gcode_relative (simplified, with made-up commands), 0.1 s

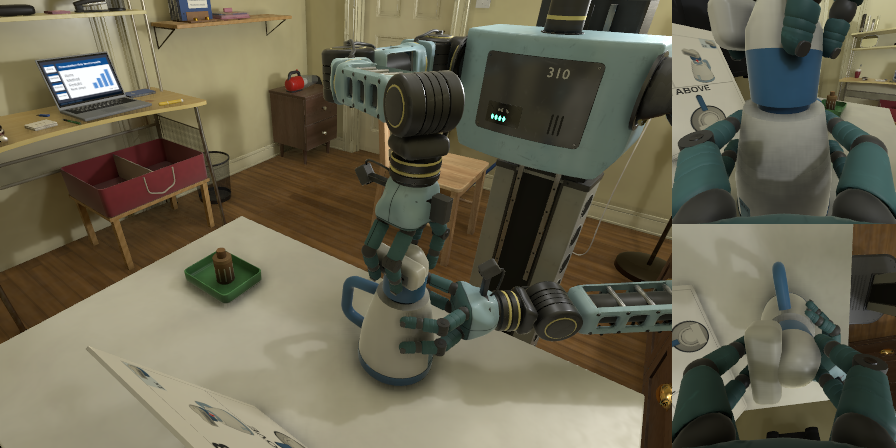R 507 23 189, 0 0 -100, -100 2 0, 59, tips 18 -37 131, 19 38 131, -19 38 131, -19 -37 131. L 495 26 102, 71 -71 0, -71 -71 -1, 69, tips 19 42 131, 19 -43 131, -19 -56 131, -19 56 131. Base. Camera 882 265 522, -61 -60 -52, -71 71 1

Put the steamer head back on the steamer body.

T1 G91 G1 X0.3 Y-1.2 Z-0.2 A-0.1 B0.0 C-7.0 S44.2
T2 G91 G1 X0.0 Y0.0 Z0.0 A0.0 B0.0 C0.0 S54.4
